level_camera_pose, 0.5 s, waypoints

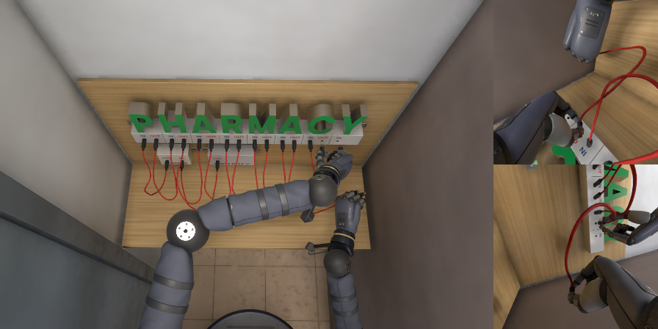R 332 1120 364, 65 45 62, -30 -59 75, 2, tips 13 33 124, 16 56 126, 6 45 63, -10 43 56, -22 41 51. L 216 987 441, -24 51 83, -92 -38 -3, 1, tips 14 -35 124, 16 -57 126, 7 -45 63, -10 -44 56, -22 -42 51. Base. Camera 1287, 0 92 39, 100 0 0
R583780341565545562470441575002t500500500i500500500m500500500r500500500l500500500 L554747360476551583408462497001t500500500i500500500m500500500r500500500l500500500 B500500500

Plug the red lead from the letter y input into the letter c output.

R583780341565545562470441575000t502511497i502490497l501500501 L554747361476553582408462498000t502490497i501509497m500500501r500501500l501501501
